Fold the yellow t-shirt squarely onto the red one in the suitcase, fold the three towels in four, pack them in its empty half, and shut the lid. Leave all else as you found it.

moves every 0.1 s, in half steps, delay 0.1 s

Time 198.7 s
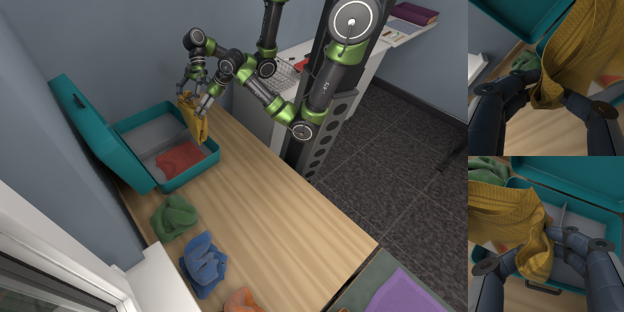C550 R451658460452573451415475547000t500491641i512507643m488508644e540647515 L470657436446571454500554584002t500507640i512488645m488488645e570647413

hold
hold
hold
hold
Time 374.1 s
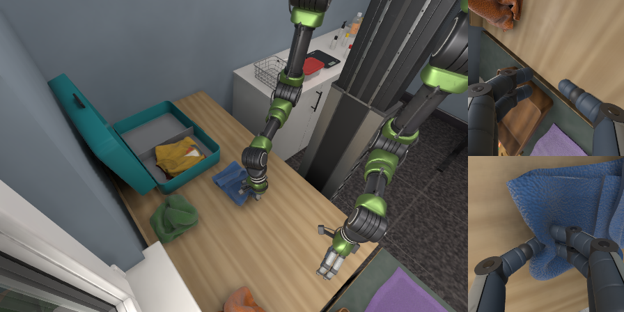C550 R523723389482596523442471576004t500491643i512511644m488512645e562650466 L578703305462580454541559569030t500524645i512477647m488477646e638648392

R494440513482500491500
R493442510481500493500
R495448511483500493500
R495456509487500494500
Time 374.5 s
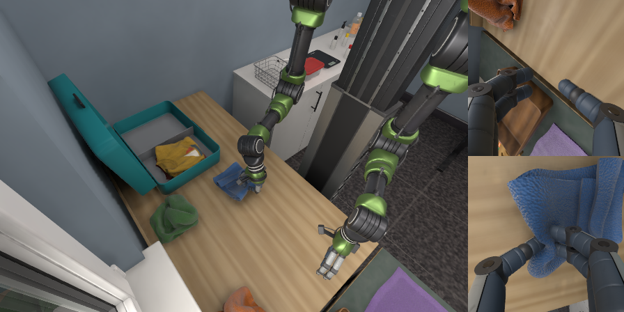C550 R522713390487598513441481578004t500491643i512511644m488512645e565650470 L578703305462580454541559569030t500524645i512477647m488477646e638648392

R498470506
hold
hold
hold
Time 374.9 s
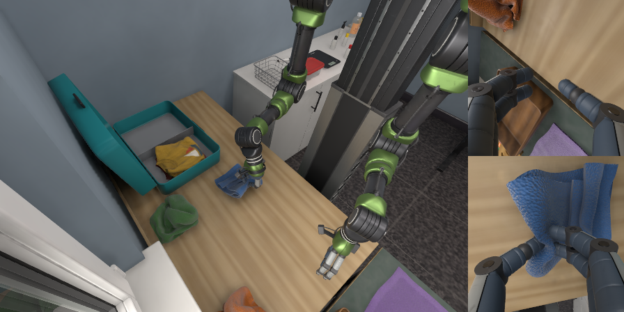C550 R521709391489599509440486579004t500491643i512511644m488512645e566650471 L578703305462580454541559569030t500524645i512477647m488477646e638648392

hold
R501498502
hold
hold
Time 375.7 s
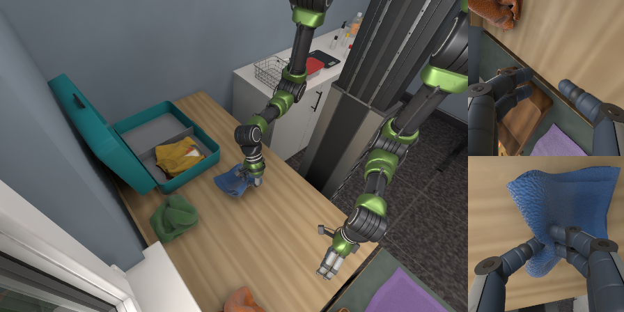C550 R520706392489599507440488579004t500491643i512511644m488512645e567649473 L578703305462580454541559569030t500524645i512477647m488477646e638648392

R481414536480500496500
R479408538480500496500
R480406540482504499500
R480406540484508504500
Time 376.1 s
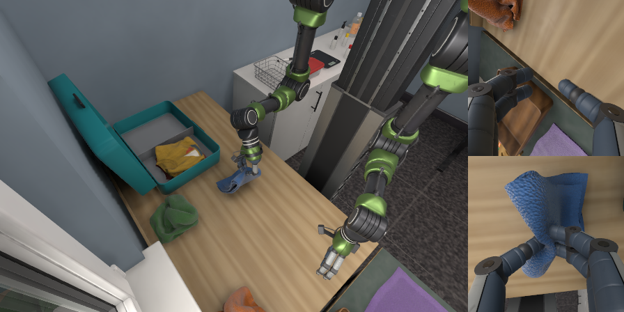C550 R517692397491599496440498580004t500490643i512510644m488511645e572649475 L578703305462580454541559569030t500524645i512477647m488477646e638648392

R481406543488514507500
R483406545489516509500
R485408546489518509500
R486414542489518509500
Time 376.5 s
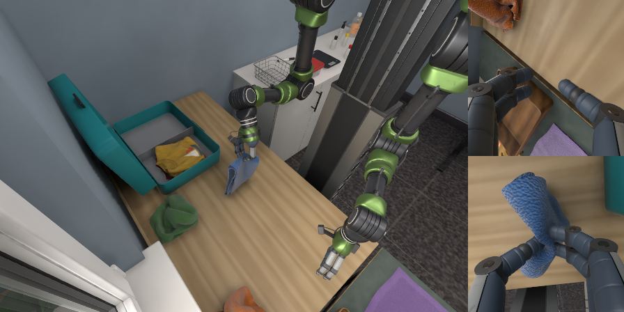C550 R514677403487599489445502584003t500490643i512510644m488511645e576648477 L578703305462580454541559569030t500524645i512477647m488477646e638648392

R487424538490516507500
R489434532492514506500
R491456523
hold
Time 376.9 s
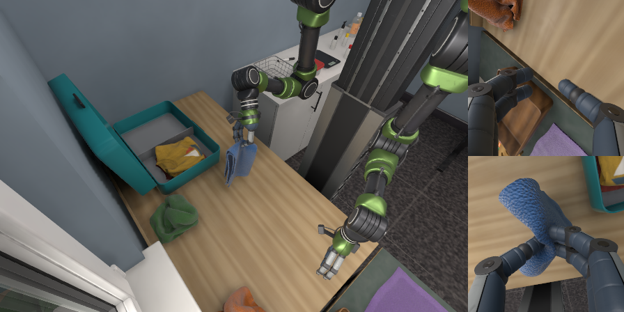C550 R512666409482597485453505588003t500491643i512510644m488511645e579648477 L578703305462580454541559569030t500524645i512477647m488477646e638648392

R499492504499502502500
R501498502
hold
hold
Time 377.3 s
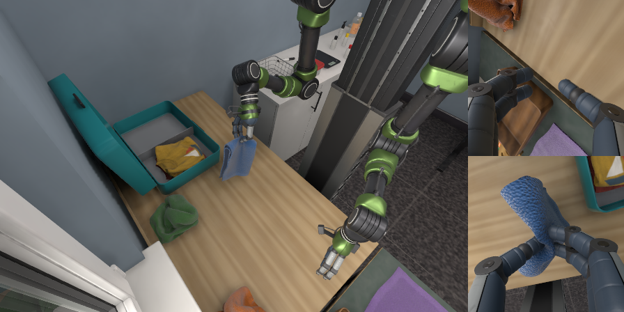C550 R511664410481597485454505589003t500491643i512510644m488511645e579648477 L578703305462580454541559569030t500524645i512477647m488477646e638648392

hold
hold
hold
hold
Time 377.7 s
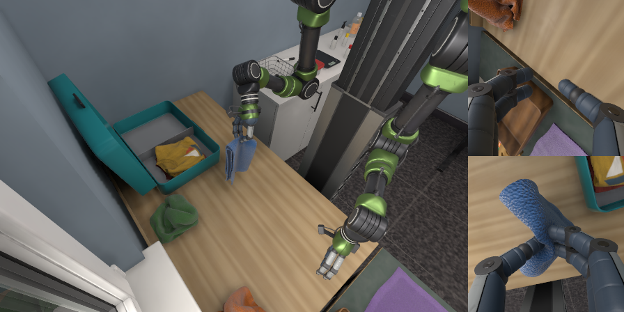C550 R511664410481597485454505589003t500491643i512510644m488511645e579648477 L578703305462580454541559569030t500524645i512477647m488477646e638648392

hold
hold
hold
hold
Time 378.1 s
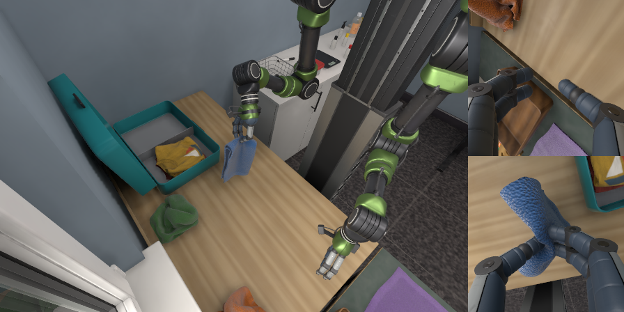C550 R511664410481597485454505589003t500491643i512510644m488511645e579648477 L578703305462580454541559569030t500524645i512477647m488477646e638648392

hold
hold
hold
hold
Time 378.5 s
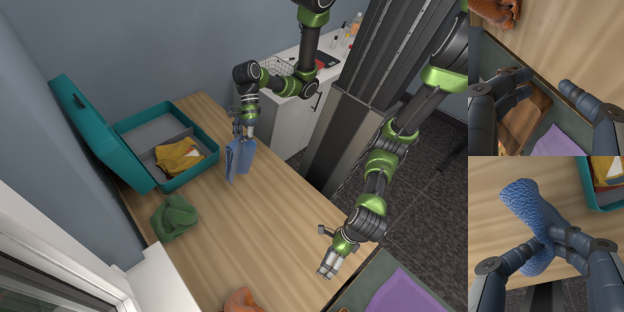C550 R511664410481597485454505589003t500491643i512510644m488511645e579648477 L578703305462580454541559569030t500524645i512477647m488477646e638648392

hold
hold
hold
hold
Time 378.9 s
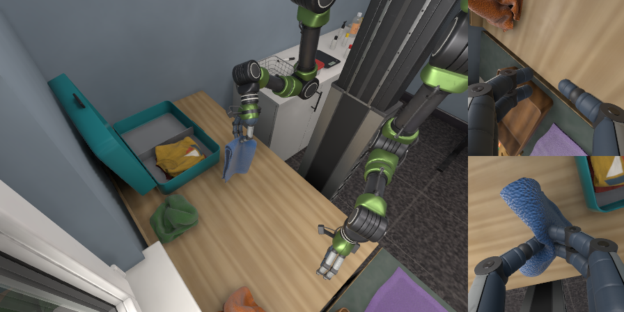C550 R511664410481597485454505589003t500491643i512510644m488511645e579648477 L578703305462580454541559569030t500524645i512477647m488477646e638648392

hold
hold
hold
hold
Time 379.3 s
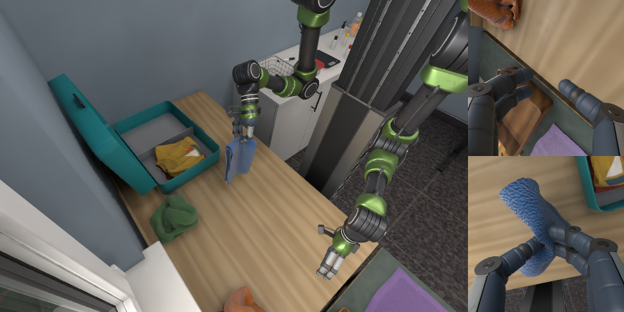C550 R511664410481597485454505589003t500491643i512510644m488511645e579648477 L578703305462580454541559569030t500524645i512477647m488477646e638648392

hold
hold
hold
hold
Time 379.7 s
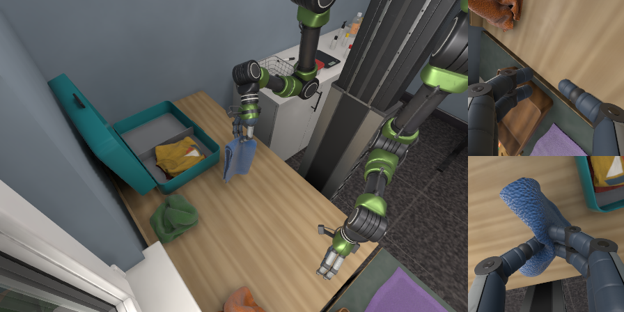C550 R511664410481597485454505589003t500491643i512510644m488511645e579648477 L578703305462580454541559569030t500524645i512477647m488477646e638648392

hold
hold
hold
hold
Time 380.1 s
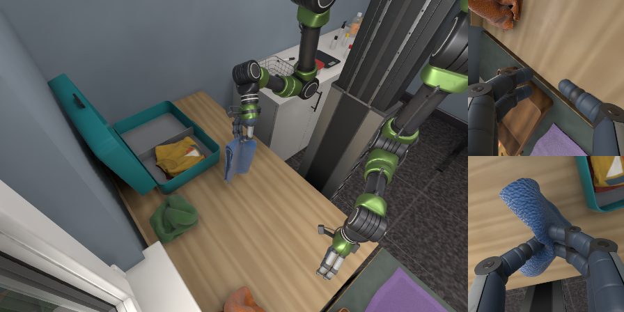C550 R511664410481597485454505589003t500491643i512510644m488511645e579648477 L578703305462580454541559569030t500524645i512477647m488477646e638648392

hold
hold
hold
hold
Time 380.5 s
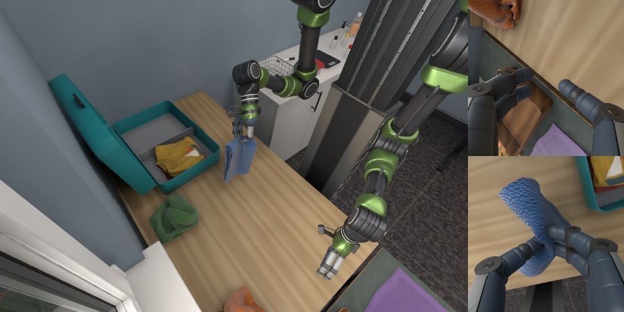C550 R511664410481597485454505589003t500491643i512510644m488511645e579648477 L578703305462580454541559569030t500524645i512477647m488477646e638648392

hold
hold
hold
hold
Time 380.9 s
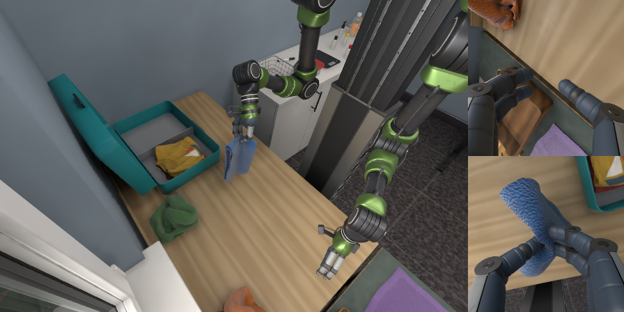C550 R511664410481597485454505589003t500491643i512510644m488511645e579648477 L578703305462580454541559569030t500524645i512477647m488477646e638648392

hold
hold
hold
hold
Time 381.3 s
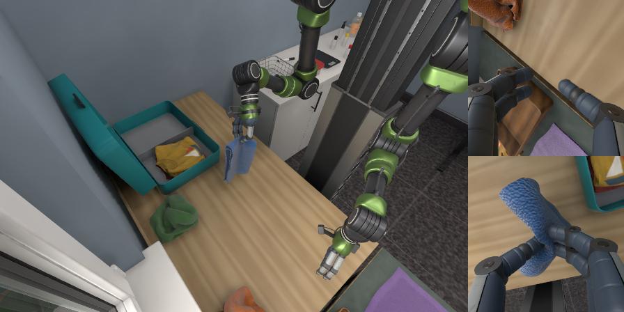C550 R511664410481597485454505589003t500491643i512510644m488511645e579648477 L578703305462580454541559569030t500524645i512477647m488477646e638648392

hold
hold
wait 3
R483490510498504499500
R461482518498510499500
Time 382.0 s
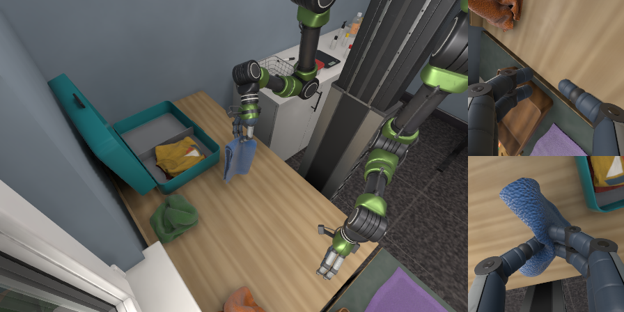C550 R511664410481597485454505589003t500491643i512510644m488511645e579648477 L578703305462580454541559569030t500524645i512477647m488477646e638648392

R437472530497518497500
R423468536495524496500
R413466542495530496500
R409466547495532496500
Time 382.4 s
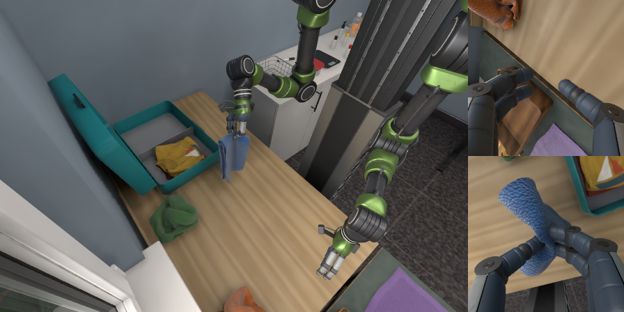C550 R502660414481597485462507592003t500491643i512510644m488511645e573649471 L578703305462580454541559569030t500524645i512477647m488477646e638648392

R415468555495534494500
R423472563496538493500
R433480572496542491500
R442486579496546491500
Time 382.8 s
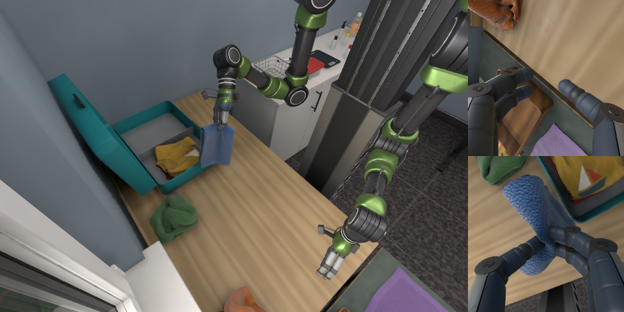C550 R488655423482597485481511598003t500491643i512510644m488511645e564650466 L578703305462580454541559569030t500524645i512477647m488477646e638648392

R449492583499548489500
R452494586499550489500
R456496587499548489500
R457498590499548489500
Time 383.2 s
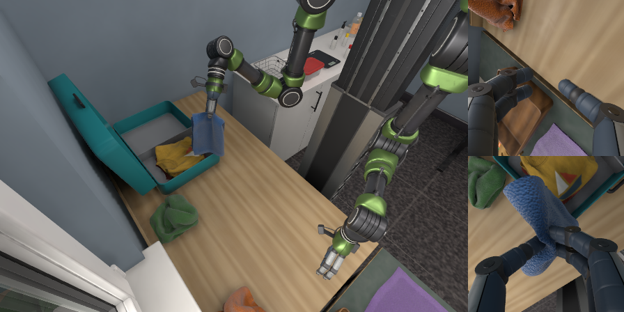C550 R479654436484598488507513599002t500491643i512510644m488511645e560650466 L578703305462580454541559569030t500524645i512477647m488477646e638648392

R462498589499548489500
R468500591499550489500
R480502590499550489500
R490504593498550491500
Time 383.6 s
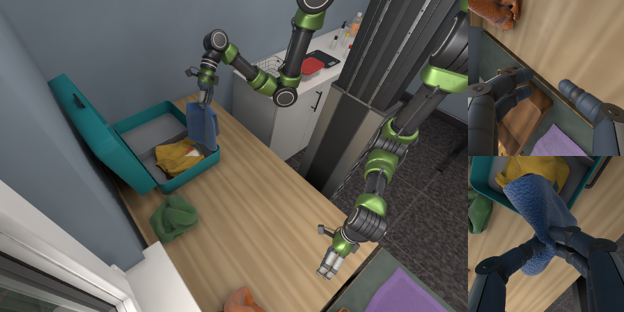C550 R473654450488599491534513593002t500492642i512510644m488511645e557650466 L578703305462580454541559569030t500524645i512477647m488477646e638648392

R502508592498550493500
R511510593497550495500
R514510589497550495500
R515510585498548493500
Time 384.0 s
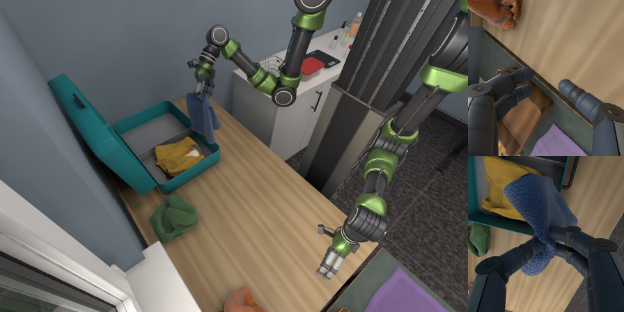C550 R473656464490599492558512580002t500492642i512510644m488511645e559650466 L578703305462580454541559569030t500524645i512477647m488477646e638648392

R513510577500542494500
R512508566499534496500
R508504544501522498500
R505502524
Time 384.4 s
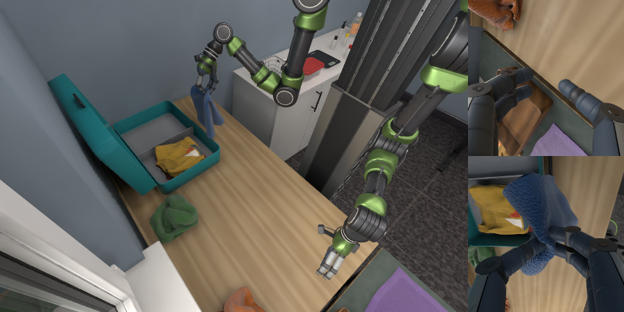C550 R475657476491599493575511565002t500492642i512510644m488511645e561650466 L578703305462580454541559569030t500524645i512477647m488477646e638648392

hold
hold
hold
R502498501
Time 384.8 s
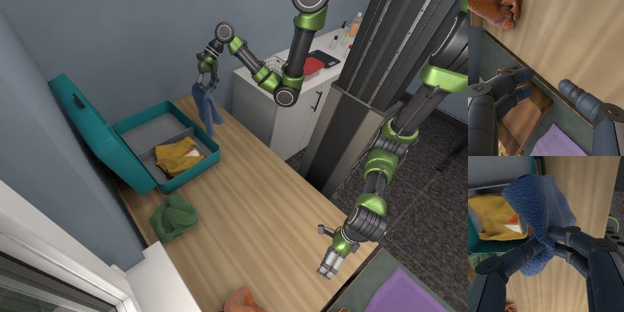C550 R475658478491599494577511563002t500492642i512510644m488511645e561650466 L578703305462580454541559569030t500524645i512477647m488477646e638648392

B500498500
B501489500
B503475500
B506460500
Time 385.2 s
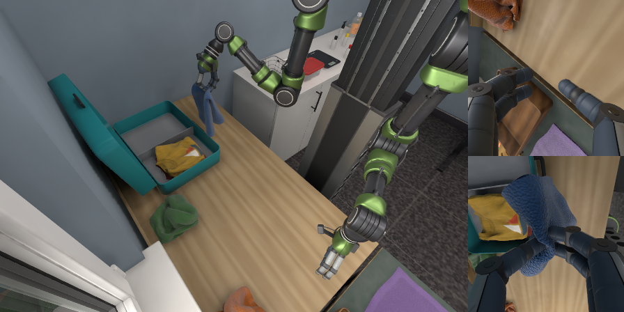C550 R474657479491599494577511563002t500492642i512510644m488511645e558650469 L577703307462580454541559570030t500524645i512477647m488477646e635648395

B507449499
B508442499
B507441499
B507445500
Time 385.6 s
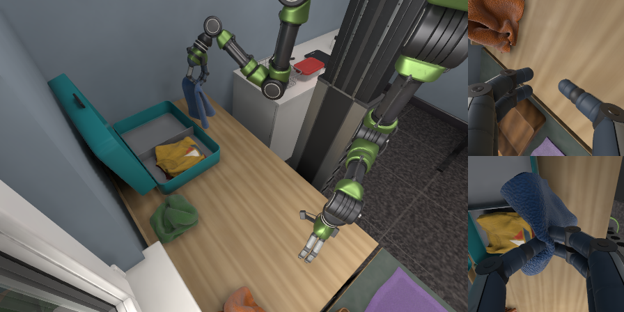C550 R458658496491599494577511563002t500492642i512510644m488511645e542650485 L560702323462580454541559569030t500524645i512477647m488477646e619648411

B506453499
B505464500
B503478500
hold
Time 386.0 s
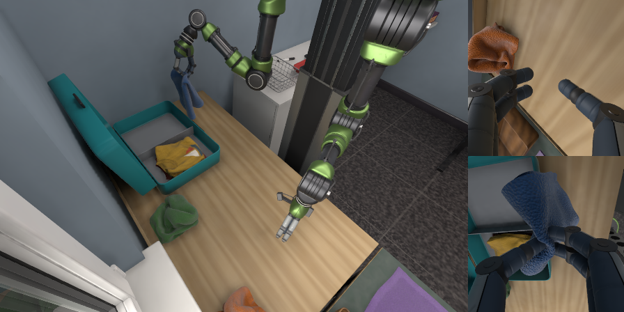C550 R445658509491599494577511563002t500492642i512510644m488511645e532650496 L547702336462580454541559569030t500524645i512477647m488477646e608648422

hold
hold
hold
hold
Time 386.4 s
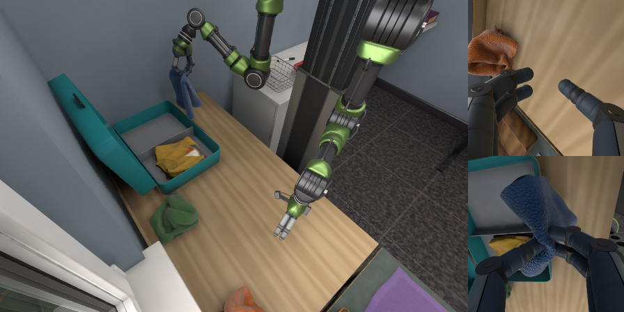C550 R446657508491599494577511563002t500492642i512510644m488511645e531650496 L548703335462580454541559569030t500524645i512477647m488477646e608648422

hold
hold
hold
hold
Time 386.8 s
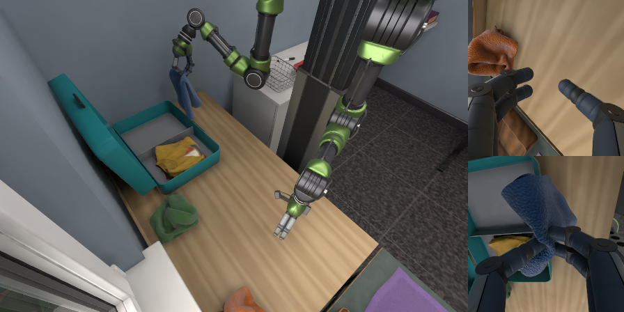C550 R445658509491599494577511563002t500492642i512510644m488511645e531650496 L547702336462580454541559569030t500524645i512477647m488477646e608648422

hold
hold
hold
hold
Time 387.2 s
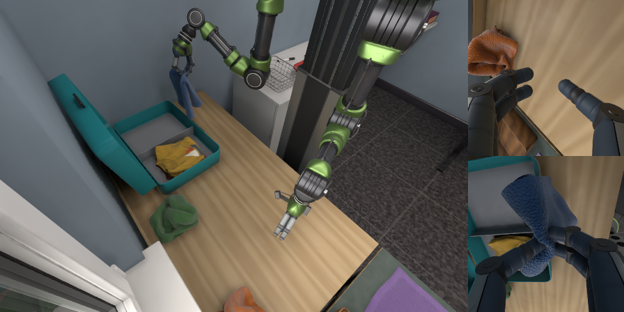C550 R445657509491599494577511563002t500492642i512510644m488511645e531650496 L547703336462580454541559569030t500524645i512477647m488477646e608648422

hold
hold
hold
hold
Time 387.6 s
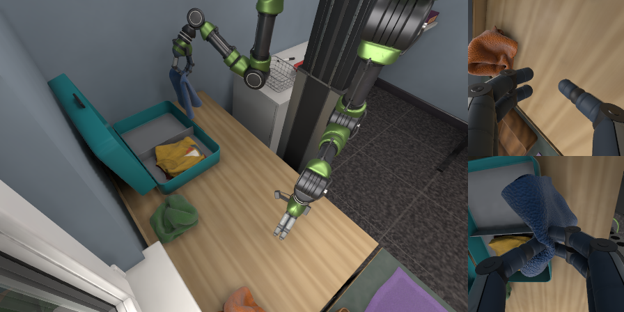C550 R445658509491599494577511563002t500492642i512510644m488511645e531650496 L547703336462580454541559569030t500524645i512477647m488477646e608648422

hold
R505508512501500498500
R505520524503498497500
R508534531504498493500
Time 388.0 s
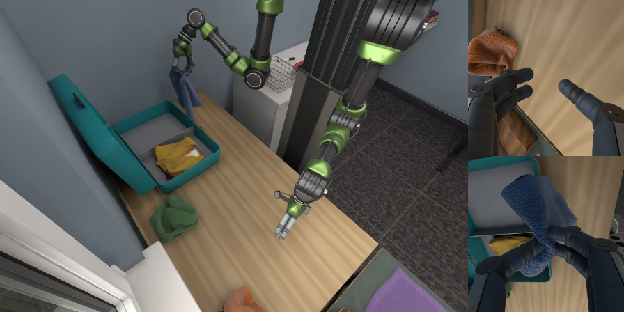C550 R445659510492600494577510563002t500492642i512510644m488511645e531650496 L547703336462580454541559569030t500524645i512477647m488477646e608648422

R503542532507498491500
R498550522
R490556507
R478556490
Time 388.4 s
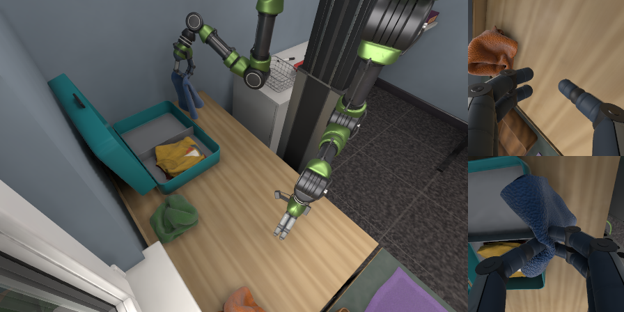C550 R445666514496600497576505564002t500492642i512510644m488511645e531650496 L547703336462580454541559569030t500524645i512477647m488477646e608648422

R468550474
R459540463499500502500
R452534457
R447528454499500504500
